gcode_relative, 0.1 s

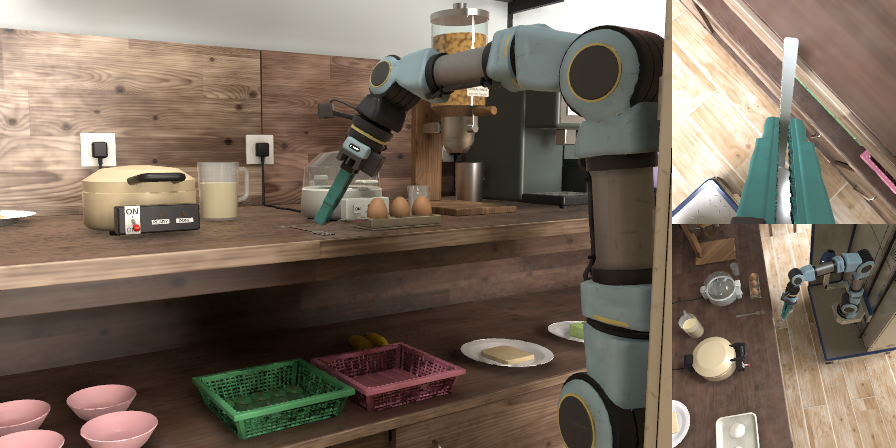R 304 -588 428, 35 -35 -87, -74 -68 -2, 7. Camera 831 336 534, -51 -85 -11, -86 51 0

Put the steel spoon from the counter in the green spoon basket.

G91 G1 X0.5 Y16.3 Z-16.7 A-0.1 B0.3 C-0.8 S0.0
